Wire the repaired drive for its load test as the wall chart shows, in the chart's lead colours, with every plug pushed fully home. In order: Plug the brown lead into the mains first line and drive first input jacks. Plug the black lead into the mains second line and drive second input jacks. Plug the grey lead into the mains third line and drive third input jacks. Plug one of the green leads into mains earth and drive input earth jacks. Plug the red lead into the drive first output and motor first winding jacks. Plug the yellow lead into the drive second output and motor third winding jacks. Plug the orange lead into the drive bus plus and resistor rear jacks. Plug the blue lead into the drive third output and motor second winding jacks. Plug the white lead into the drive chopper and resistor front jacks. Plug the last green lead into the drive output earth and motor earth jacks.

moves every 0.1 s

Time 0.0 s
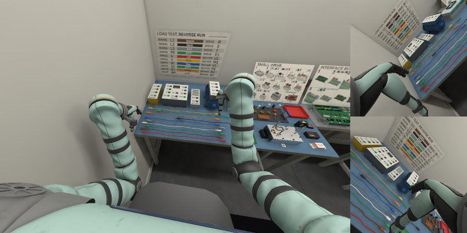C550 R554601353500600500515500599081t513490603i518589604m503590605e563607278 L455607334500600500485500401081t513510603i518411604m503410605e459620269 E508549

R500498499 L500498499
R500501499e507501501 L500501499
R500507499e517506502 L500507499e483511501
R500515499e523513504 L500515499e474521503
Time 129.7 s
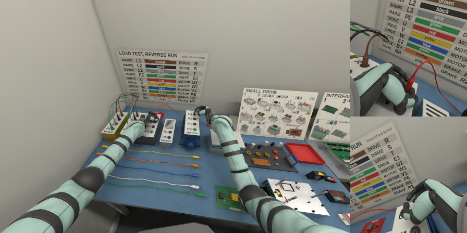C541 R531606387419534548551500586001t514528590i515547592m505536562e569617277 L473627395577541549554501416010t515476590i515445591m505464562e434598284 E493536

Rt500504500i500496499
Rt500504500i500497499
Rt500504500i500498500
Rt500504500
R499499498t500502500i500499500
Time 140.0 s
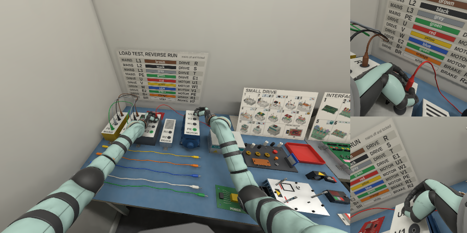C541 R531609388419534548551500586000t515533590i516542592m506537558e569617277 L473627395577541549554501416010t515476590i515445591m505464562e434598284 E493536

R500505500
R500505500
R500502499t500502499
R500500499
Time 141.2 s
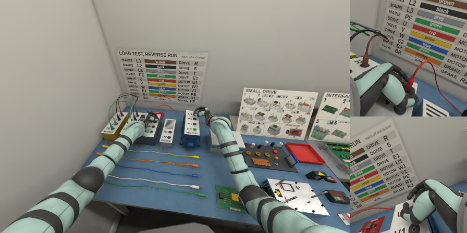C541 R531609387419534548551500586007t514526591i515553591m505537560e570617277 L473627395577541549554501416010t515476590i515445591m505464562e434598284 E493536

hold
Rm500500502
hold
Ri500499500
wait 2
R500496499
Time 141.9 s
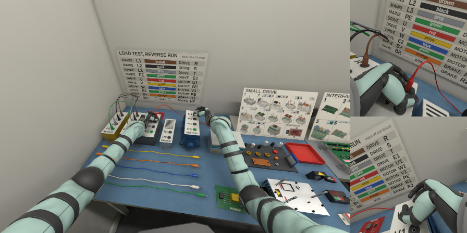C541 R531608387419534548551500586011t514523590i514556591m505537562e570617277 L473627395577541549554501416010t515476590i515445591m505464562e434598284 E493536

R500493499
R500492499
R500492499
hold
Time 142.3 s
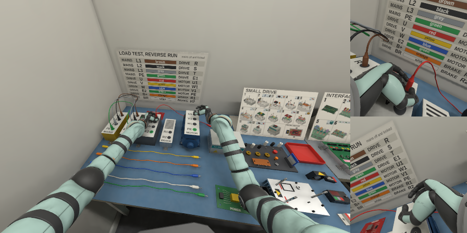C541 R531606387419534548551500586011t514523590i514556591m505537562e570616278 L473627395577541549554501416010t515476590i515445591m505464562e434598284 E493536

hold
R499498499
hold
Rt500503500i500497500
R499499499t500502499i500498499
R499500499t501507497i501494497m500500498
R500500499t500503500i500496500m500500501
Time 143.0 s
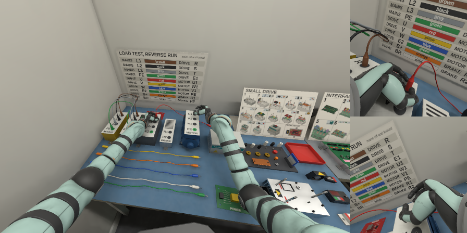C541 R531606388419534548551500586007t515525590i515553590m505537562e570616278 L473627395577541549554501416010t515476590i515445591m505464562e434598284 E493536

R500500499m500500501
Rt500501502i500498502
Ri500496501
Rt500502500i501495500
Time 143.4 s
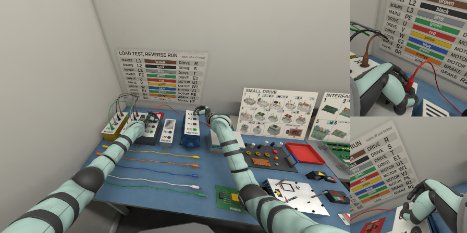C541 R531607388419534548551500586003t515528591i515550592m505537563e570616278 L473627395577541549554501416010t515476590i515445591m505464562e434598284 E493536

Rt500504500i501495500
Rt500504500i501495500
Rt500504500i500496500
Rt500504500
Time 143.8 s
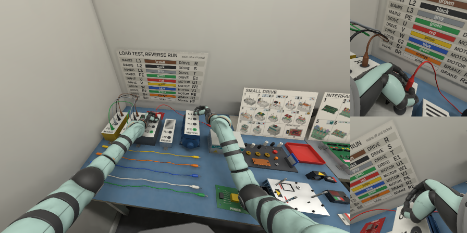C541 R531607388419534548551500586000t515531591i516545592m505537563e570616278 L473627395577541549554501416010t515476590i515445591m505464562e434598284 E493536

Rt500504500
R500499499t500504500
R500500499t501505496i502493496m500500499
Rt500502498i501496498m500500497
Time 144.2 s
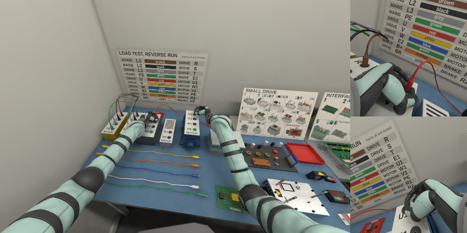C541 R531607388419534548551500586000t515534591i517543592m505537563e570616278 L473627395577541549554501416010t515476590i515445591m505464562e434598284 E493536

R500500499
R500502499m500500497
R499503499m500500497
R500504499
